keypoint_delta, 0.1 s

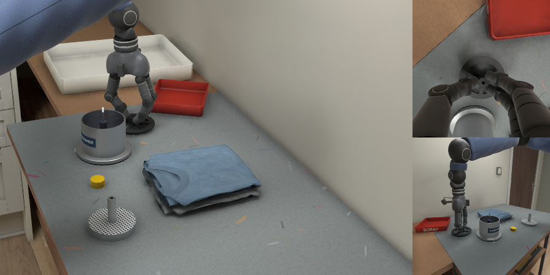R -157 741 1477, 7 100 -2, 96 -8 -28, 14, tips 0 -18 177, 15 18 178, -15 19 178. Camera 776, 2 48 88, 100 -5 0

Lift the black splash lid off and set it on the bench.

R500490500494500503506499498t500496500i500504500m500504500
